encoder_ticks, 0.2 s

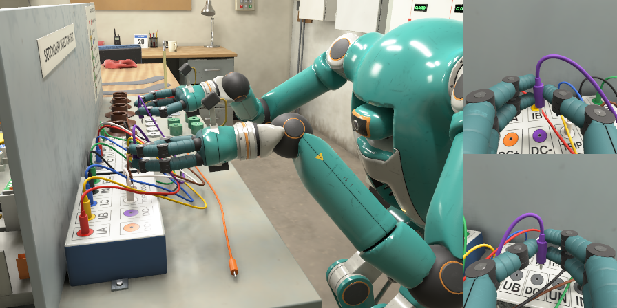R joints 60 46 -25 124 -1 -65 135, 647 -148 955, 98 16 -16, 18 -98 13, 4, tips 0 -9 144, 12 11 145, -12 12 146. L joints 53 37 -10 122 0 -60 123, 662 193 969, 99 -11 -10, -12 -99 -7, 5, tips 0 11 145, 12 -12 147, -12 -11 147. Torso joints 364. Base. Camera 667 805 1189, -22 -91 -34, -97 23 1
2727,2569,1766,3454,2041,1308,3578,4,0,-9,144,12,11,145,-12,12,146,2655,2465,1931,3432,2048,1369,3448,5,0,11,145,12,-12,147,-12,-11,147,364,0,0,2048

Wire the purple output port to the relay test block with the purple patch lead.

2722,2524,1765,3407,1966,1343,3627,0,0,20,125,12,-13,133,-12,-14,133,2652,2453,1925,3404,2033,1398,3452,0,0,-13,132,12,8,138,-12,9,137,364,0,0,2048
